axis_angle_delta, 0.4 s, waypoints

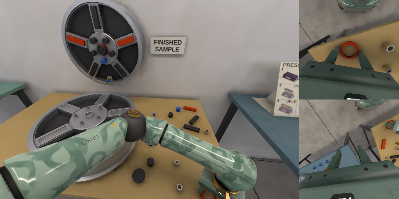R 391 -421 282, 1 0 -100, 0 100 0, 50. L 401 -117 14, 0 0 -100, 26 97 0, 58. Base. Head 21 34. Camera 193 32 528, 77 30 -56, 37 -93 0

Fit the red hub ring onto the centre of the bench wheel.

right position: 0.0 0.0 0.0
left position: 0.3 1.6 4.4; gripper: 4.8
base: 0.0 0.0 0.0
head: 0.1 0.1
